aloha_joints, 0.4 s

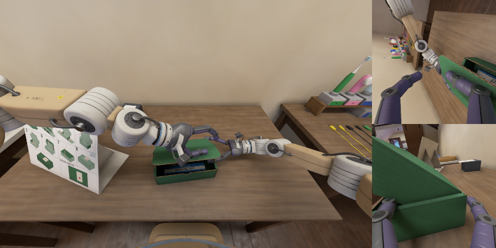R joints 55 36 -85 61 -17 60 141, 442 -105 75, 2 100 -10, 98 -4 -17, 126, tips 0 -72 146, 0 70 147. L joints 97 25 -94 124 -30 -18 114, 341 -73 240, 20 -82 -53, -29 46 -84, 43, tips 0 30 146, 0 -30 147. Torso joints 466. Base. Head 0 44. Camera 106 0 559, 72 0 -70, 0 -100 0
[1.686, 0.438, -1.648, 2.173, -0.528, -0.318, 1.998, 0.34, 0.000, 0.030, 0.146, 0.000, -0.030, 0.147, 0.961, 0.624, -1.476, 1.063, -0.293, 1.044, 2.463, 1.00, 0.000, -0.072, 0.146, 0.000, 0.070, 0.147, 0.466, 0.000, 0.000, 0.000, 0.002, 0.768]

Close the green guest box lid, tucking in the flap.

[1.572, 0.431, -1.674, 2.133, -0.483, -0.360, 2.247, 0.36, 0.000, 0.032, 0.147, 0.000, -0.030, 0.147, 0.962, 0.627, -1.476, 1.066, -0.290, 1.042, 2.456, 0.98, 0.000, -0.071, 0.146, 0.000, 0.070, 0.147, 0.463, 0.000, 0.000, 0.000, 0.002, 0.767]
